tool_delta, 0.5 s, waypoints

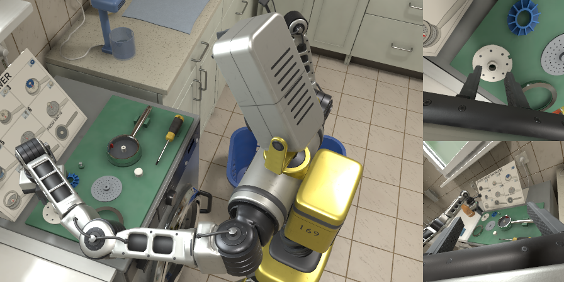R 64 802 1003, -96 15 -22, -15 35 92, 110. L -404 1073 640, 1 100 0, 98 -1 18, 40. Base. Camera 1996, 3 78 62, 100 -3 0

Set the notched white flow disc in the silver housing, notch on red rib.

R500500500500500500500 L496499542501500500500 B500500500
